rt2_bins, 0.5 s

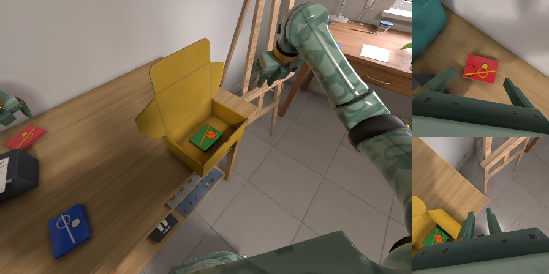R 603 -326 148, 34 -1 -94, -2 -100 1, 26. L 650 516 86, 26 40 -88, 84 -55 0, 110. Base. Head -13 53. Camera 172 -17 484, 59 -14 -80, -23 -97 0

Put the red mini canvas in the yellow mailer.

0 128 128 128 128 128 128 194 138 138 92 128 128 125 0 128 128 128 128 128
